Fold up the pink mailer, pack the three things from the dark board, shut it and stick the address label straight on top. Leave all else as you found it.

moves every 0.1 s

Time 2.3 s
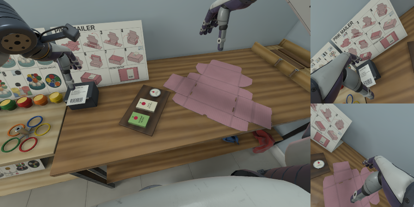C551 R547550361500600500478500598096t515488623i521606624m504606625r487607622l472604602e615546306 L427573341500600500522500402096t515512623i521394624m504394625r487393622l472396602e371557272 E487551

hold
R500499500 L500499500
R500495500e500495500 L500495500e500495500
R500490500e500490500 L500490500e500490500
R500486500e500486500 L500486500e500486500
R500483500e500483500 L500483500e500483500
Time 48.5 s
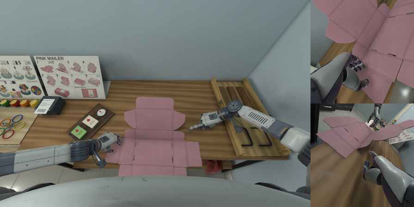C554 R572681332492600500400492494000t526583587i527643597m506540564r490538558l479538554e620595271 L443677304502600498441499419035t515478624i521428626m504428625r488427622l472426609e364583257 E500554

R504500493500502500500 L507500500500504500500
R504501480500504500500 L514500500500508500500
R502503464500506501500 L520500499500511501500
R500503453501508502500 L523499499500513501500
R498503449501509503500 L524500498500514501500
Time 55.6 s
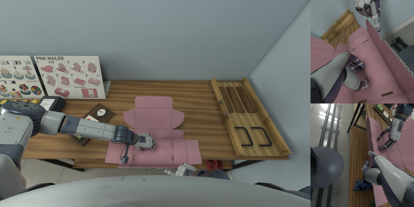C554 R533676263518598489417521552000t526583587i527644597m506540564r490537559l479538554e576613184 L486683303499600500400499491036t515478624i521427625m504427625r488427622l472426609e395588300 E500554

hold
R515500497499499499500 L497493498500498503500t500510500i500479500m500488500r500490500l500490500
R529499493499499498500e521485494 L497477497500495503500t500512500i500475499m500486500r500489500l501491500
R535499492499498498500e526482494 L501472496500490501500i500491499
R536500492e528481497 L500479494501485500500i500506500m500498500l500496500
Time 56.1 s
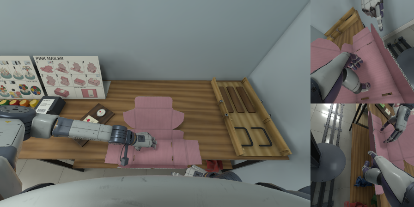C554 R544676260520597488417523550000t526583587i527644596m506540564r490537559l479538554e583609181 L485675300498600499402498481064t515489624i521406625m504414625r488417622l473417609e390588295 E500554

R536501496500497499500e530483502 L499487493501482500500i500511500
R535502501500497499500e530484505 L498491494501482500500m500502500
R536503504499497499500e530485508 L499493494501482499500
R536503504499496500500e528485509 L500494494502482499500
R531502505500496500500 L500494494502482499500
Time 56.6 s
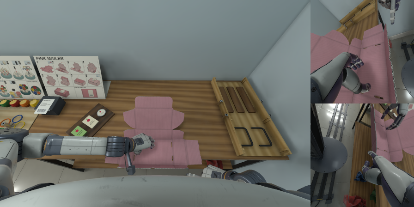C554 R563677260521597489414524545000t526583587i527644596m506540564r490537559l479538554e599600184 L485670297499600501414500449059t515490624i521416625m504416625r488417622l473414610e384598281 E500554

R525502506500497500500 L499494494501482499500
R518502509500497499500 L499494493501482499500
R512501513500497499500 L499495493501482499500
R507501518500497499500 L500495494501482499500
R504501522500496499500 L500494494502482499500
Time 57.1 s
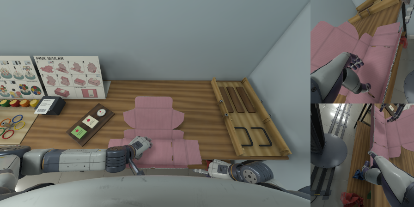C554 R571677267523597490412525540000t526583587i527644596m506540564r490537559l479538554e607599191 L484667294501600503436502423059t515490624i521416625m504416625r488417622l473414610e385607271 E500554

R502501528500495499500 L500494494502482500500e508515488
R501500534500495498500 L499494493501482500500
R501500536499494498500 L499494494501482499500
R501500536499494499500e503519538 L500495493501482499500
R500500536500494499500e500518536 L500495492501482499500
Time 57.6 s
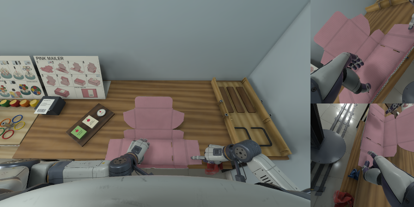C554 R572677285526596492409528530000t526583587i527644596m506540564r490537559l479538554e611608209 L484663290501600505466505406059t515490624i521416625m504416625r488417622l473414610e390615263 E500554

R500500536500494499500e498517537 L500495491501482500500
R501500536500494498500 L500495489501482500500
R500500536500494498500 L500497487501483499500
R500500536500494499500 L500502483501488499500
R500500536499494499500 L500508482501494500500e506506488
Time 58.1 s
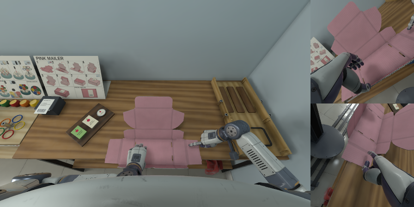C554 R572677305530595494407530519000t526583587i527644596m506540564r490537559l479538554e610615229 L483662283501600507493507400059t515490624i521416625m504416625r488417622l473414610e397623254 E500554

R500500536500494498500 L500516486500497501500
R500500536500494498500 L500524495
R501500536500494499500 L500534503
R500500535500495499500 L500541508e500500501
R498501530500495499500 L499533510e501499505
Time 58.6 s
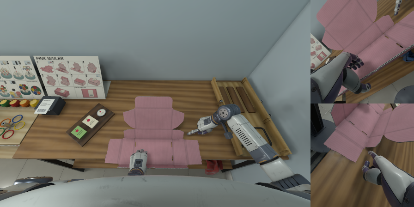C554 R573677324533594497406533509000t526583587i527644596m506540564r490537559l479538554e606619249 L484679283500600507495507400059t515490624i521416625m504416625r488417622l473414610e399624251 E500554

R496501522500496499500 L499521511
R493502515500497499500 L500516508499500499500
R490503509500498499500 L500515505496500500500
R485505504500498500500 L500509504490500500500
R479507502500498500500 L499505503484500501500t500499500
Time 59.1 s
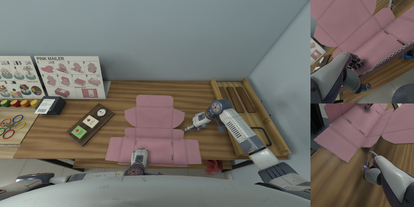C554 R567679331534594498406534504000t526583587i527644596m506540564r490537559l479538554e601620258 L484684288501600499495499400058t515491624i521417625m504418624r488417622l473414610e400624255 E500554

R473510502500498500500e483511504 L499504503480500502500i500500501
R472511502500498500500 L499504503480501502500m500497501
R481507501 L499505500486501501500m500496501
Li501497501m500496501
Li501496501
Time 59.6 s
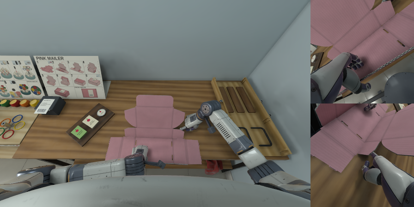C554 R558682331534594499406534502000t526583587i527644596m506540564r490537559l479538554e594624260 L484682288500598481495481402057t515490624i520418625m504418625r488416622l473414610e400623260 E500554

Lm500496501
Li502496501
R501500499500501500500
R505498487500506500500 Lm500496501
R510495472500513500500 Li502495501
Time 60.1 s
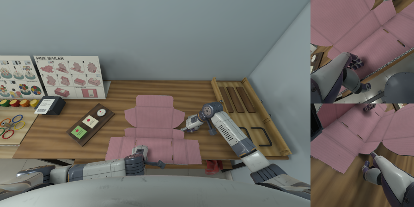C554 R559681326534594497406534508000t526583587i527644596m506540564r490537559l479538554e596624257 L484682288500598481495481402057t515490624i521418625m504417625r488416622l473414610e400623259 E500554

R507493467500515500500
R500492469500513500500i500499501
R495491470500513500500i501499501 Li502495501m500496501
R493490469500515500500 Li502495501
R489491472500515500500i502500500 Li502494501
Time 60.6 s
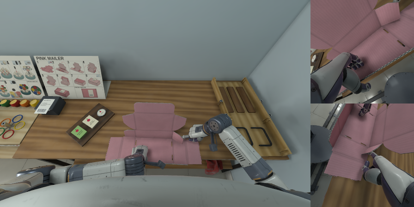C554 R558676309532594488412534534000t526583587i526643598m506540564r490537559l479538554e601623239 L484682288500598481495481402058t515490624i521418626m504416625r488416622l473414610e400623260 E500554

R484494477499514500500e489506476
R479495480499515501500i503501498 Li502493500
R477495480499516500500i502503497
R477497483500515500500i502504495
R477500487500513500500i501504495
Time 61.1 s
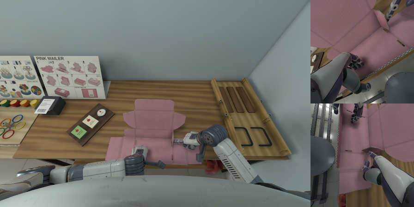C554 R547674298527594480425534557000t526583587i527644596m506540564r490537559l479538554e593627226 L484682288500598481495481402058t515490624i521417626m504416625r488416622l473414610e400623260 E500554

R475503491500514500500i501503495 Li502493500
R473505493500515500500i500504495 Li502493500
R474506495500514500500
R476506498500513500500i500503495
R475510505500514500500i500503495 Li502492500m499498501
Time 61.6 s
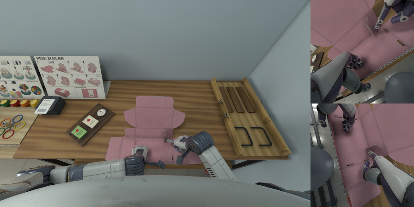C554 R533676295521594473443534575000t526583587i527647593m506540564r490537559l479538554e579631221 L484682288500598481495481402059t515490624i521417626m504415625r488416622l473414610e400623260 E500554

R473514512499515500500i500503495
R482511511499510500500i501503495e482506508
R494504505500503500500i502503495e500501505
R512495496501493500500i502503495e525494502
R526487489500486500500i502503495e540489499
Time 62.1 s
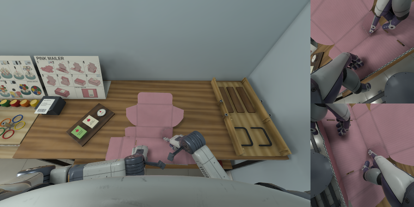C554 R530678296520594472446534577000t526583587i528648592m506540564r490537559l479538554e575633223 L484682288500598481495481402059t515490624i521417625m504416625r488416622l473414610e400623260 E500554

R535486490500485500500i501503495
R538489496499487500500i499503496 Lm499499501
R538494505499488500500i499500500 Li503491500
R538499510499488500500i499498503
R540504498500487500500i499495506
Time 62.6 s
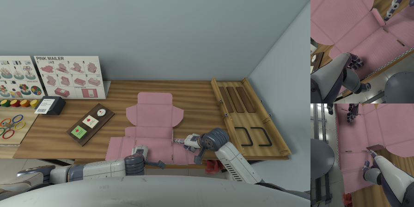C554 R550674296526594478429534562000t526583587i528648592m506540564r490537559l479538554e596625224 L484682288500598481495481402059t515490624i521417625m504416625r488416622l473414610e400623260 E500554

R543506480500486500500i499496506
R540506469500487500500i499497504 Lm499499501
R535506467500488500500e531464473
R524505466499491500500i500501499e521468473 Li503490500
R515503464499494500500i501504495
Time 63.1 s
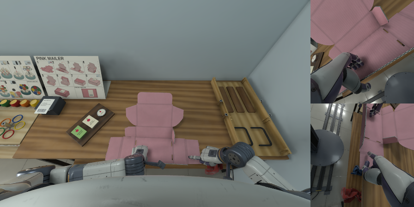C554 R568677279530594484418534546000t526583587i527644597m506540564r490537559l479538554e614607211 L484682288500598481495481402059t515490624i521417625m504416625r488416622l473414610e400623260 E500554

R507502461500496500500 Li503491500m499500501
R502502459500496500500i500501499 Li503491500
R495503469 Li502491499
R488503485
R474504499
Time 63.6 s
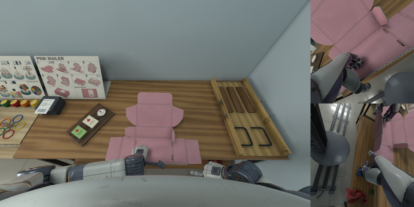C554 R565678264530594485416534542000t526583587i527646594m506540564r490537559l479538554e615597200 L484682288500598481495481402059t515490624i522415625m503416625r488416622l473414610e400623260 E500554

R462505507e472535502 Lt500500501m500500501
R471503507e477528503
R488501504500499500500 Li501493500
Lt501501500i500496501r500502500l500502500
Lt500496500i499503501m500501501r500505500l500505500
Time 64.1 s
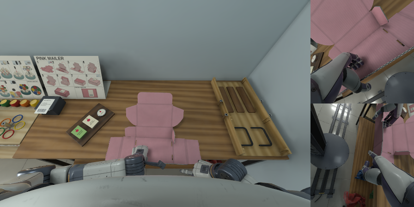C554 R556679266531594485416534541000t526583587i527646594m506540564r490537559l479538554e607606200 L484682288499598481495481402061t515492625i522415625m503416625r488418622l473416610e400623260 E500554

R501500502 Lt500494499i499505500m500502500
R506499514500496500500
R511499529500491500500 Lt501494499i499506500m501503500r500503500l500503499
R508499538499490500500 Lt501495499i499507500m501504500r500504500l500504500
R500498539499491500500 Lt500496500
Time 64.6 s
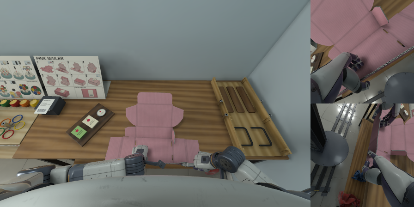C554 R558679277532594488411534531000t526583587i528646594m506540564r490537559l479538554e611609211 L484682288500598481495481402049t515483624i521418624m504420625r488424622l473422609e400623260 E500554

R492498536500491500500i500501498e492520534 Lt500499500m500502500r500503500l500503500
R487498531500490500500i498503495 Li500506501r500503499l500503500
R481498528500488500500i496504495 Lt500501500m500501500
R477499527500487500500i494504495 Lt500502501
R475499521500487499500i494504495
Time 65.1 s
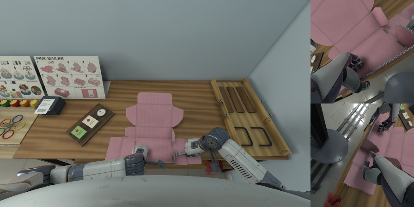C554 R550678294534594496407535511000t526583587i524647592m506540564r490537559l479538554e605619230 L484682288500598481495481402049t515485624i521419625m504422625r488427621l472425609e400623260 E500554

R475500512500488497500i497503495
R474500505501488496500i502503495
R474500501500489495500i507499500 Li500504500
R475501491500491494500i509495507
R475501481500494494500i508491511
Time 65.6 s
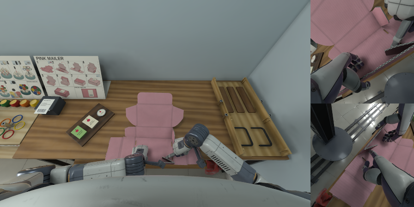C554 R537678293543590504410543492000t526583587i529646594m506540564r490537559l479538554e596626240 L484682288500598481495481402050t515486625i521419625m504422625r488427621l472425609e400623259 E500554

R483500483501497496500i507491509
R495500494i502492508
R510501509499501503500i499497503 Lt500501500
R523501521499503506500i495503498e513493502
R531500522499503508500i492508492e519489498
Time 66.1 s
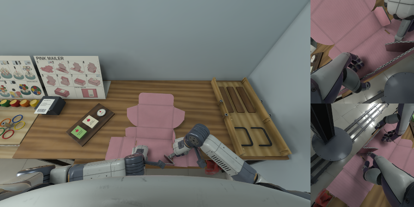C554 R540678296540592503409540494000t526583587i527640601m506540564r490537559l479538554e597626240 L484682288500598480495480402050t515487625i522421625m504422625r488427621l472425609e400623259 E500554

R533501514499503509500i496506493
R532503503500504510500i500502497
R530506494500505511500i503500500
R529507490499504513500
R530505491500502515500
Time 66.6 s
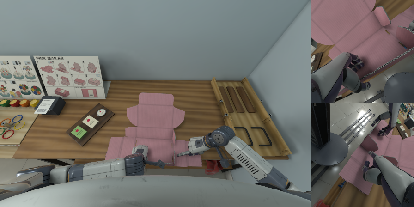C554 R556680295520598500402520500000t526583587i527644597m506540564r490537559l479538554e610616232 L484682288500598480495480402050t515487625i522421625m504422625r488427621l472425609e400623260 E500554

R528502493500502516500
R522499494500502516500
R509496498500501514500
R496492501500500512500e498500494
R479487504500500512500
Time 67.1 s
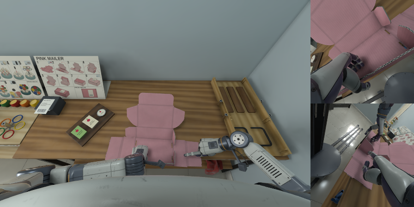C554 R560678293493600500400493502000t526583587i527644597m506540564r490537559l479538554e616609224 L484682288500598480495480402050t515487625i521421625m504422625r488427621l472425609e400623260 E500554

R465482505500500513500
R458478507500500514500
R458478508500500514500
R458478508500500514500
R461480507500500514500
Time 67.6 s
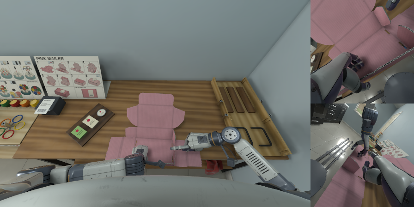C554 R537666297468595501405468502000t526583587i527644597m506540564r490537559l479538554e609616227 L484682288500598480495480402050t515487625i522421625m504422625r488427621l472425609e400623260 E500554

R475487504500500509500
R490495502500500504500
hold
hold
Rt503497504i499496505m500498504r500499505l501499504
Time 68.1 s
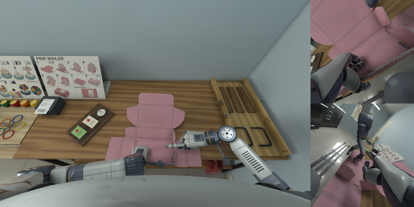C554 R532664298462593501407462502000t527583587i527644597m506540564r490537559l479538554e606619228 L484682288500598480495480402050t515487625i521421625m504422625r488427621l472425609e400623260 E500554

Rt509483518i498495506m500500507r500500507l501500506
Rt509479522i497496505m501500507r500500507l501500506
Rt510478518i497490509m500501507r499501507l499500506
Rt511475514i499490509m500502507r498501507l499500506
Rt511472512i500489509m499502508r498501507l500501506
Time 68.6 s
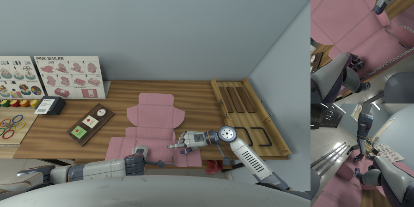C554 R532664298462593501407462502018t542552615i523629612m506541576r489538572l478537565e606619228 L484682288500598480495480402050t515487625i521421625m504422625r488427621l472425609e400623260 E500554

Rt511470509i500489508m500502508r499502507l500501506
Rt511469504i499488507m500503507r500503507l500502506
Rt511468500i499488507m500504508r500503507l500502506
Rt510468495i499488505m500504507r500504507l500503506
Rt510468491i499487505m500505508r500504507l500503506
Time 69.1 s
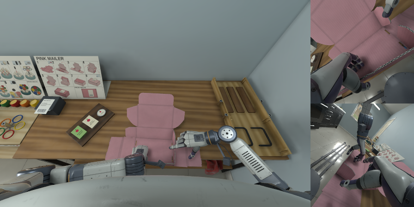C554 R532664298462593501407462502061t559502619i522609622m506546589r488542583l478540575e606619228 L484682288500598480495480402050t515487625i521421625m504422625r488427621l472425609e400623260 E500554

Rt508469486i499487504m499505507r500505507l500504506
Rt505489495i499494503m500494500r502495500l502497500
Rt508490491i500491502m500498503r501499503l500500503
Rt505490491i500494501m501506507r500506507l499505506
Rt509489487i500497500m500506507r499505507l499505506
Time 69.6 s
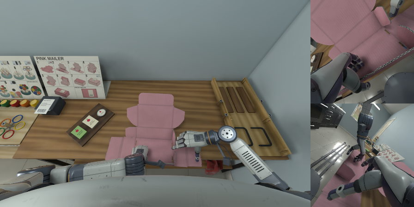C554 R532664298462593501407462502083t571474603i522595626m505549598r489546592l477544583e606619228 L484682288500598480495480402050t515487625i521421625m504422625r488427621l472425609e400623260 E500554

Rt510495489i500497500m500507507r500506507l500505506
Ri500496500m500508507r500507506l500506505
Rt509502494i500495500m500508507r500507506l498506505
Rt510503492i500496500m500508506r499508506l500506505
Rt510503491i499496499m500509505r499508506l500504504
